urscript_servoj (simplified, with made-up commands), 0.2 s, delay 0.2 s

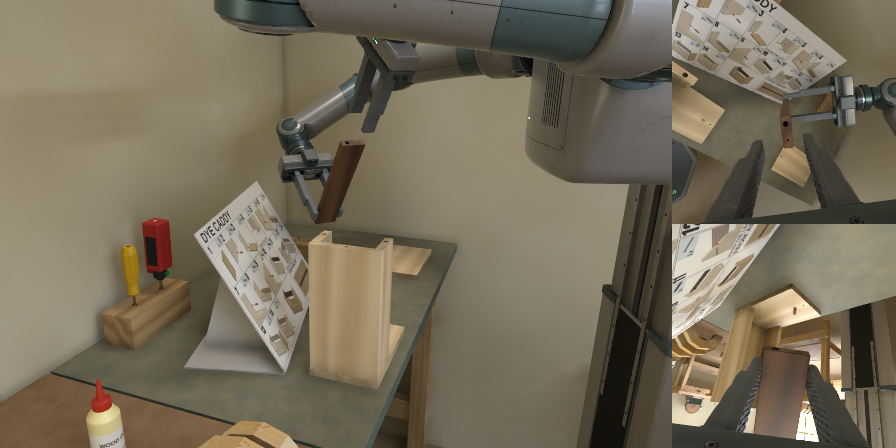R joints 83 56 -112 87 146 -72 67, 497 -268 225, -40 72 -57, -87 -49 0, 50. L joints 95 13 -78 134 73 -80 -26, 416 -122 451, 27 -49 -83, 42 -72 55, 46. Torso joints 867. Base. Camera 395 825 538, 7 -95 -30, -100 -7 0
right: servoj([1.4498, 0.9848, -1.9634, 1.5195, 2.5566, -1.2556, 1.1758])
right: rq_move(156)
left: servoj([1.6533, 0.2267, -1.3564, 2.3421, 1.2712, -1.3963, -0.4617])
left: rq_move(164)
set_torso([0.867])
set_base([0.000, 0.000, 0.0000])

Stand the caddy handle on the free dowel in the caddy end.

right: servoj([1.4488, 0.9851, -1.9627, 1.5182, 2.5586, -1.2577, 1.1738])
right: rq_move(176)
left: servoj([1.6425, 0.2283, -1.3641, 2.3506, 1.2378, -1.3862, -0.4740])
set_base([0.000, 0.000, 0.0001])
